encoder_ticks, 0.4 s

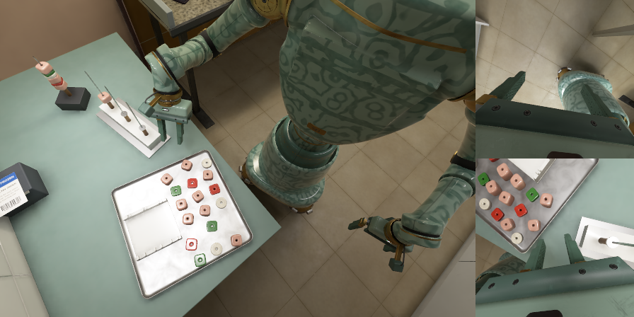R joints 6 38 12 131 89 -119 -142, 426 -343 830, 40 16 -90, 38 -93 0, 38. L joints -8 34 -4 124 71 -120 62, 305 323 674, 0 0 -100, 0 -100 0, 110. Torso joints 247. Base. Camera 606 -28 1413, -37 -19 -91, -54 84 5
2112,2485,2187,3536,3063,692,432,38,1952,2434,2003,3463,2857,682,2757,110,247,0,0,2048

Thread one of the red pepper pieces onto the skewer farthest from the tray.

2290,2410,1972,3455,3012,667,412,38,1951,2434,2004,3464,2857,682,2757,110,247,0,0,2048
